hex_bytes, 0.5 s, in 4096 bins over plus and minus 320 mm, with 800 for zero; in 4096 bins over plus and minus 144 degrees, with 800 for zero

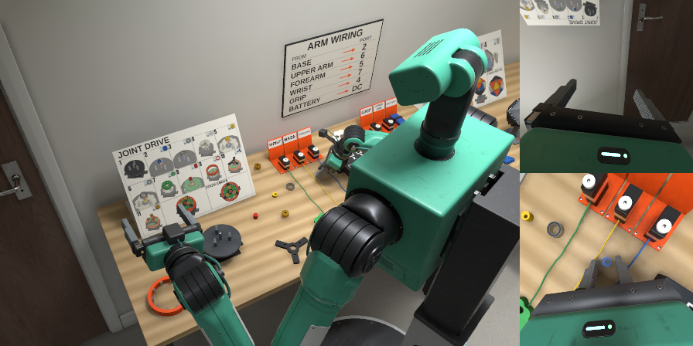R 230 1173 1243, -44 88 15, 32 0 95, 34. L -216 731 632, -53 7 84, -84 -19 -51, 110. Base. Camera 1996, 0 69 72, 100 -1 0

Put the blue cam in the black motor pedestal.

7EC7FE81E800800800B1A800800800800800800000800800800
